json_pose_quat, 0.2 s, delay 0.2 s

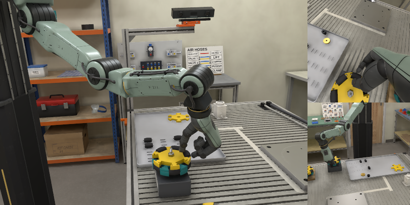R 682 -252 123, -53 19 -83, 85 19 -50, 13, tips 21 34 149, 21 78 150, 9 54 76, -14 51 68. Base. Camera 687 -980 517, -15 94 -30, 99 14 -4
{"arm": {"position": [0.682, -0.252, 0.123], "rotation": [0.274, -0.628, -0.721, 0.107], "gripper": 0.013, "thumb": [0.021, 0.034, 0.149], "index": [0.021, 0.078, 0.150], "middle": [0.009, 0.054, 0.076], "ring": [-0.014, 0.051, 0.068]}, "base": [0.000, 0.000, 0.000]}

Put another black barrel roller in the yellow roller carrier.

{"arm": {"position": [0.682, -0.222, 0.142], "rotation": [0.266, -0.662, -0.696, 0.083], "gripper": 0.015, "thumb": [0.020, 0.031, 0.148], "index": [0.020, 0.080, 0.150], "middle": [0.008, 0.051, 0.086], "ring": [-0.014, 0.049, 0.079]}}
